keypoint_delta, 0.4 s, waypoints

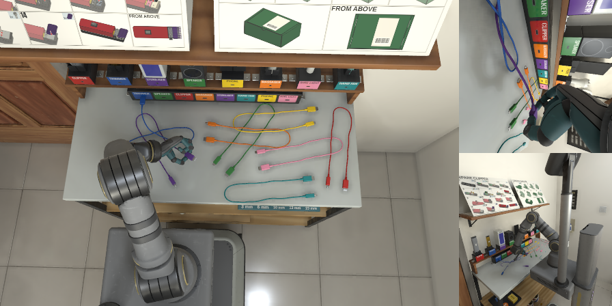R -125 1062 313, 65 68 -34, 50 -4 87, 6, tips 14 26 90, 15 51 92, 6 38 52. Base. Camera 1145, 0 96 29, 100 0 0

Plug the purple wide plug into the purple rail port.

R511476512536495585512494579t501508496i501491495m500499500 B500500500
